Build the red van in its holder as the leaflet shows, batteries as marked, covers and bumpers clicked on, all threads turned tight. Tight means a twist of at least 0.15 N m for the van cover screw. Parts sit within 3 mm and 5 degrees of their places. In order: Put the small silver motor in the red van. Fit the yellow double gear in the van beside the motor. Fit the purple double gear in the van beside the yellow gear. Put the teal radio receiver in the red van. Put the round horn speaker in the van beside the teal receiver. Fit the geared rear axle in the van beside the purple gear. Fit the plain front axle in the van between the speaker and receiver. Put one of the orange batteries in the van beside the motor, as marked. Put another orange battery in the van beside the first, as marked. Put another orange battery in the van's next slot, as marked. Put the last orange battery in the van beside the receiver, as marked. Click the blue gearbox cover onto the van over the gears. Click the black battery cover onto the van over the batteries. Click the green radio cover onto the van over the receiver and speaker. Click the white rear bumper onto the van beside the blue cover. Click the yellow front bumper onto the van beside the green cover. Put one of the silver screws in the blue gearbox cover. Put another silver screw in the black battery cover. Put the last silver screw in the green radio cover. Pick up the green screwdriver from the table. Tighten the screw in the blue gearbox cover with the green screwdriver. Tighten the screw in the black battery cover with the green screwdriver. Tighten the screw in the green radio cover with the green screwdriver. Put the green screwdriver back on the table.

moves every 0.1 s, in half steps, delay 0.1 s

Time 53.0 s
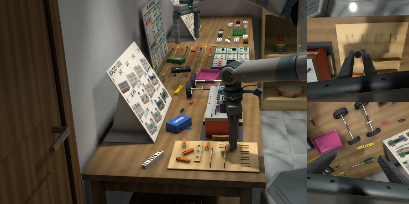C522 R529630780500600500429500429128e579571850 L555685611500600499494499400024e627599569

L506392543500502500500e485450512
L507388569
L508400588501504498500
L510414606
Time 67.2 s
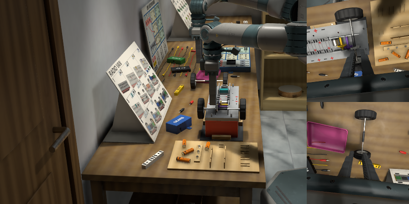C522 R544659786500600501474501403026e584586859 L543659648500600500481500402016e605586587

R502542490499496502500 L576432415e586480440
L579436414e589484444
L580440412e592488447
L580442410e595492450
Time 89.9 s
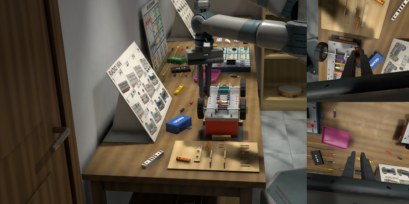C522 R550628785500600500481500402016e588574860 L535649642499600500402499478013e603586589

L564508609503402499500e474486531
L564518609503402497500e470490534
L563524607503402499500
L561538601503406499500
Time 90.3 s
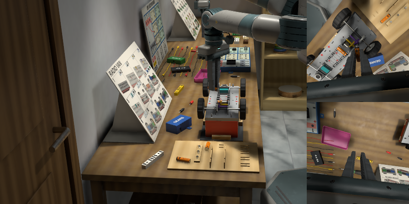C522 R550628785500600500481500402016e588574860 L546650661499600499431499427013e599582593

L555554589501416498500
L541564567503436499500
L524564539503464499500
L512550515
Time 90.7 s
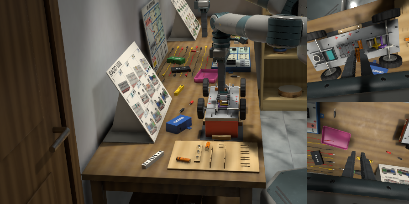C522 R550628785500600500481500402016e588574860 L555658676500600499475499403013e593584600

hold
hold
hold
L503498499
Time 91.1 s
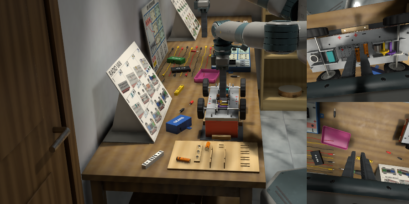C522 R550628785500600500481500402016e588574860 L557664678500600500481500402013e592587601

hold
hold
hold
L501498496
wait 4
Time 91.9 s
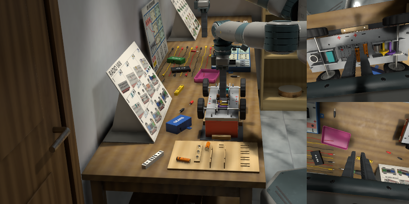C522 R550628785500600500481500402016e588574860 L557664678500600500481500402013e592588601

L503500499500498500500
L504504500
L504506500
L504508500
L503508499
L503510499
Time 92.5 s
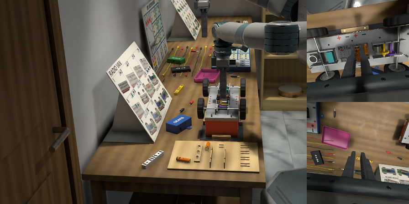C522 R550628785500600500481500402016e588574860 L557665678500600500482500402013e592588601

L501510498
L503510499
L503510499
L503510499
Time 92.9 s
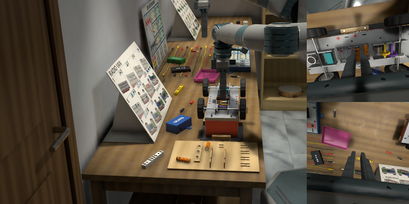C522 R550628785500600500481500402016e588574860 L557667678500600500482500402013e592589601

hold
L503504499
hold
hold
L503498499
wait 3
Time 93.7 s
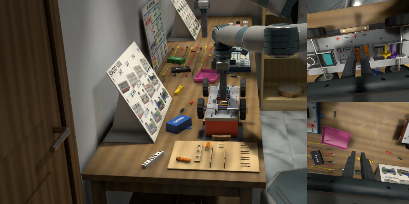C522 R550628785500600500481500402016e588574860 L557668678500600500482500402013e591590601

L503498499500500500510
L503498499500500500504
L501490498
L500470496
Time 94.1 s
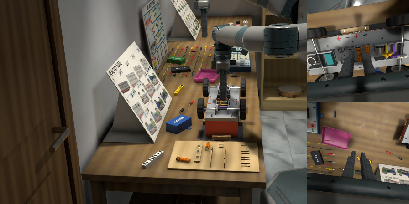C522 R550628785500600500481500402016e588574860 L557668678500600500482500402022e591590601

L494448483
L480430456499504502500
L464426429499508502500
L453438403500510500500
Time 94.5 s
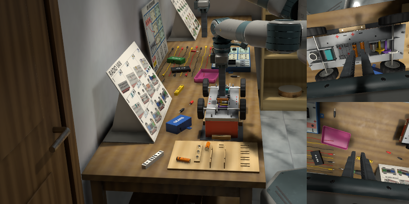C522 R550628785500600500481500402016e588574860 L555660674500600500481500402017e593587599

L445456390500512500503
L441472382500512500500e535496462
L440482380500512500507
L439490377497512501500
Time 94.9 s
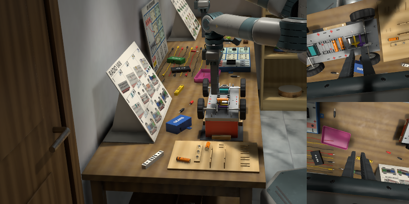C522 R550628785500600500481500402016e588574860 L545652656500600501474501403024e600584592

L439496377497512501504
L439504377497512501500
L438510379499512502503
L438514379499512502500e501516496
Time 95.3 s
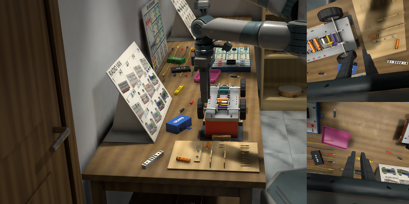C522 R550628785500600500481500402016e588574860 L533652635501600500467501406031e604586587

L438520379499512502500e492512505
L439526382497512501500
L441534384497512501500
L442542387497510501500
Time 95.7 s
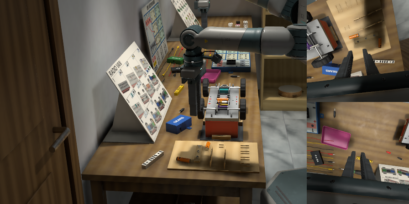C522 R550628785500600500481500402016e588574860 L522656614501600501460501408031e604588587

L443554394499510504500
L451572407499510504500
L463582429
L479578458
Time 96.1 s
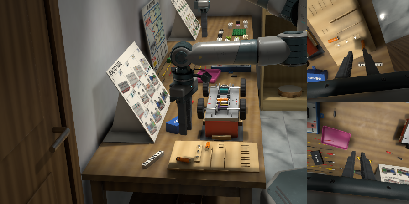C522 R550628785500600500481500402016e588574860 L513666597501600501455502411031e599595591

L491560484
L499534497
L502514501497500501500
L502502501
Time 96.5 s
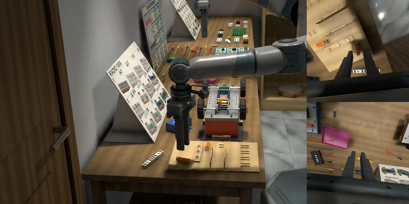C522 R550628785500600500481500402016e588574860 L511676593500600501454501411031e596601594

hold
hold
L501514503
L502532505500498500500e494512511
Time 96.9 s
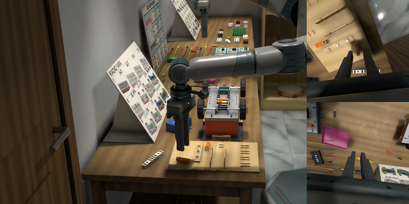C522 R550628785500600500481500402016e588574860 L511676593500600500454500411031e596602594

L502550505
L500556504
L503552503500498500500
L503540503
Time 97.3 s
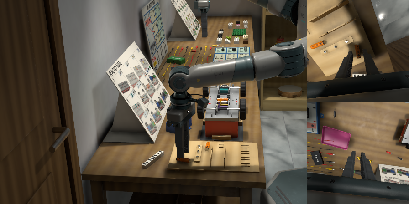C522 R550628785500600500481500402016e588574860 L510684594500600500455500411031e595604595

L502520501
L502508501
L502500501499500502500
hold
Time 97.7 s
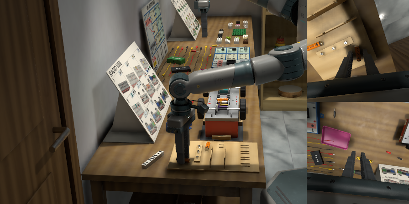C522 R550628785500600500481500402016e588574860 L510688594500600500455500411031e595607596

L503498499499500502469
L502498501500500500500
hold
hold
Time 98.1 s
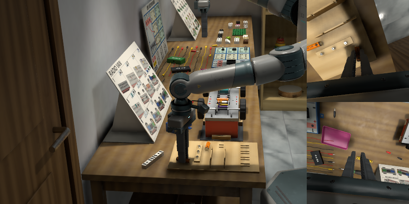C522 R550628785500600500481500402016e588574860 L510688594500600500455500411013e595607595

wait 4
L504498501
hold
hold
hold
L505472504
L507444509
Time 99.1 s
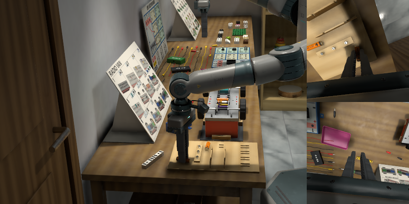C522 R550628785500600500481500402016e588574860 L510688594500600500455500411013e595607596

L514412525500498500500
Re499500497 L524396543500496500500e516444480
L535394566500494500500e521440478
L545404585501492498500e522446480
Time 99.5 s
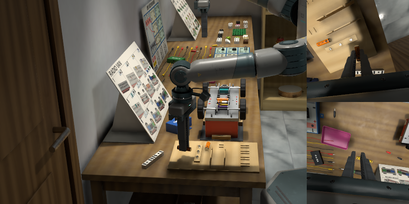C522 R550628785500600500481500402016e588574860 L512677598499600500456499410013e598601592

L554418597501492498500e519456484
L555428604503490499500e515460488
L558438609503490499500
L560446614503490499500
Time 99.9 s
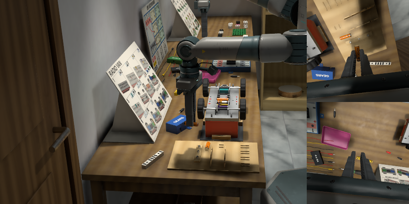C522 R550628785500600500481500402016e588573860 L520662613499600499461499408013e603592588

L563454617501490498500
L562460619501490498500
L564466620503490497500e487472519
L564470622503490497500e480474525
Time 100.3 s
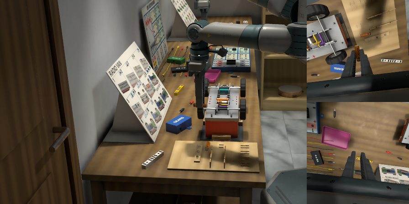C522 R550628785500600500481500402016e588573860 L531653632499600499466499406013e604587588

L564476622503490499500e476476530
L565482624501490498500
L565492624503488499500
L565498624503488499500
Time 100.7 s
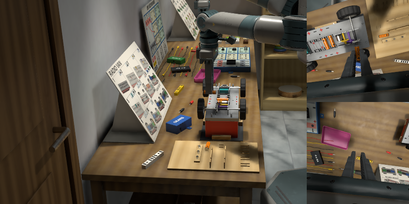C522 R550628785500600500481500402016e588574860 L541649653499600499472499404013e601582592

L564510622503490499500
L561524617501490498500e452500559
L554548601501492498500e457510552
R503498499 L544568582503492499500e462526544
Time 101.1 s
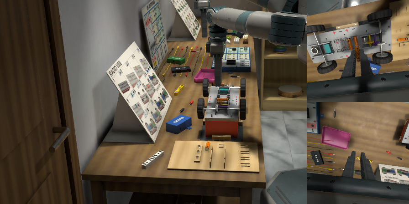C522 R550628785500600500481500402016e588574860 L552650674500600499479499402013e594581600

L529572549e473540526
L515562523502498501500
L505540504
L503518499
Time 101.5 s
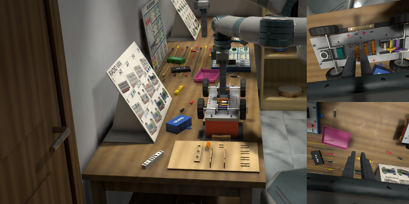C522 R550628785500600500481500402016e588573860 L558662685500600500482500402013e589585606

hold
hold
hold
hold
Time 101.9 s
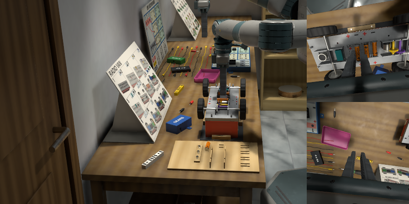C522 R550628785500600500481500402016e588573860 L558664685500600500482500402013e588587606

L501498496
hold
L501498496
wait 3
L502502494
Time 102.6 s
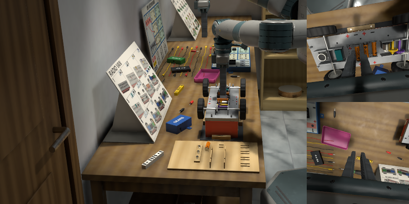C522 R550628785500600500481500402016e588573860 L558664684500600500482500402013e589587606

L502506494
L504508495
L503510499
L503510499
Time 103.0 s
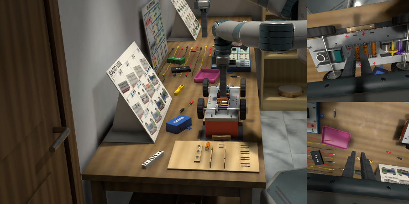C522 R550628785500600500481500402016e588573860 L558665684500600500482500402013e589588605

L503510499
L503510499
L503510499
L503510499
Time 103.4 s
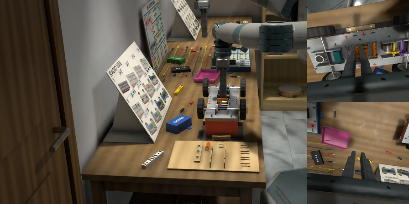C522 R550628785500600500481500402016e588573860 L558667684500600500482500402013e589589605

hold
hold
hold
L503500499500500500510
L503500499500500500504
